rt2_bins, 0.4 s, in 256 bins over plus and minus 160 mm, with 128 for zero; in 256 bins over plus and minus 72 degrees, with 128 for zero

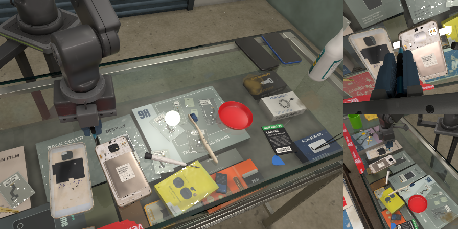R 390 -309 96, 0 0 -100, 80 60 0, 10. Camera 609 -551 537, -16 60 -79, 92 38 10

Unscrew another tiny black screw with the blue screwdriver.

0 129 129 128 129 128 37 252
